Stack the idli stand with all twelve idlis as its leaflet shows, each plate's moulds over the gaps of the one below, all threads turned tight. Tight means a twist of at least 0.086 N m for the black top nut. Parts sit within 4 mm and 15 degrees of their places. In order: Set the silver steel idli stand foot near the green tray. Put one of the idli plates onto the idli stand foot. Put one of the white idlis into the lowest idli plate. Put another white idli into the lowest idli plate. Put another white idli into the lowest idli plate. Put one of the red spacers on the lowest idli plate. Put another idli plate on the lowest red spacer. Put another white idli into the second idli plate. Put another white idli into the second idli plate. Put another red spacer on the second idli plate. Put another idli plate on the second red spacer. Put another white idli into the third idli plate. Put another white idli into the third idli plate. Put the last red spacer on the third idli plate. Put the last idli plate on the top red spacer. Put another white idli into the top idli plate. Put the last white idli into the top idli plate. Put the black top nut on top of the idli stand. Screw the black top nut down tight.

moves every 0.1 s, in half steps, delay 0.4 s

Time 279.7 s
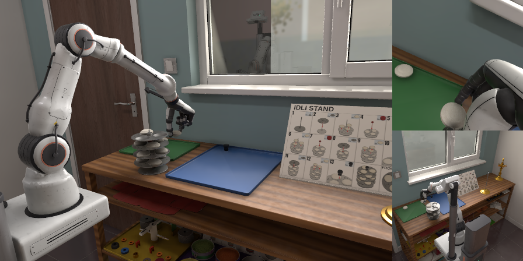C515 R472592605483598514562499578030t522530676i521601677m509563594r486559584l470557576e406485496

R471460447497536499500
R468466447497536499500
R469470444497538499500
R468474442496538500500
R467478440496536500500
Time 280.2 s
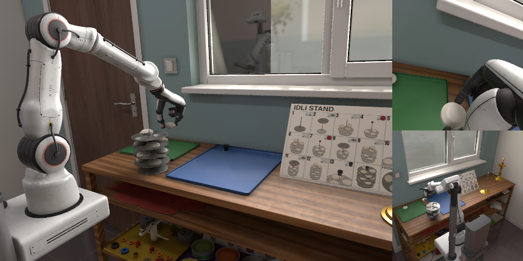C515 R466580595489598519584499555029t522531676i521601677m509563594r486559584l470557576e392479482

R464482440498536501500
R464484440498536501500
R464486440497536502500
R464488440497538502500
R467488440497538502500
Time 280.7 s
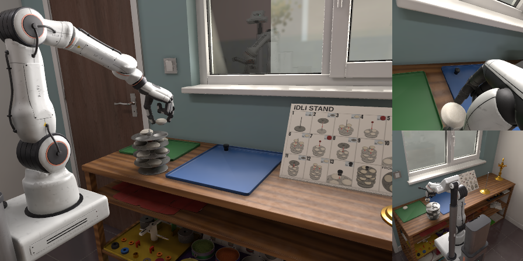C515 R457572580496598521597499523029t522531676i521600677m509563594r486559584l470557576e382477467

R464492440497536502500
R465498442497536502500
R465504442497536502500
R474512455497530502500
R487520475497520502500
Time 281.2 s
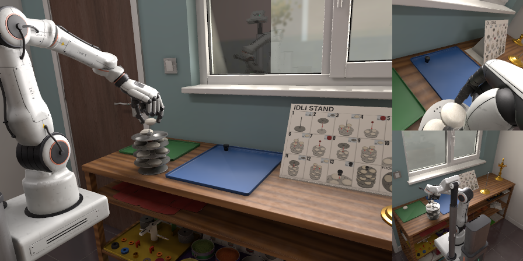C515 R448568564504597522599499487029t522531676i521600677m509563594r486559584l470557576e378478455

R495516492497512502500
R498508497
hold
hold
R502498499498500501500
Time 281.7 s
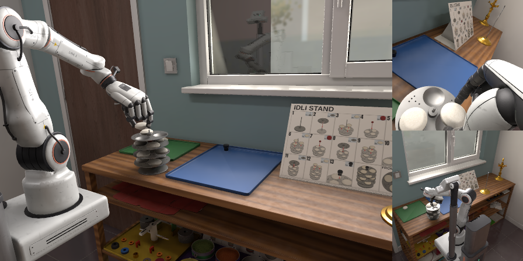C515 R441569551510597520591499460029t522531676i521600677m509563594r486559584l470557576e378479450

hold
R500502500
R500508500
R502518499501500502500
R504528500
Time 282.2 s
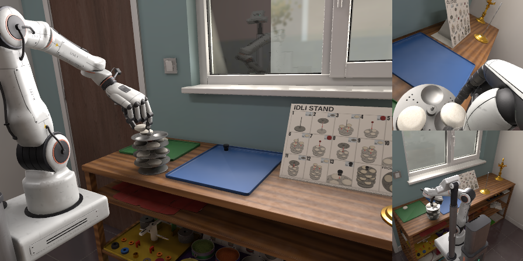C515 R440570551510598519591499458029t522531676i521600677m509563594r486559584l470557576e378479452

R503532498
R502528499
R500518500
hold
hold
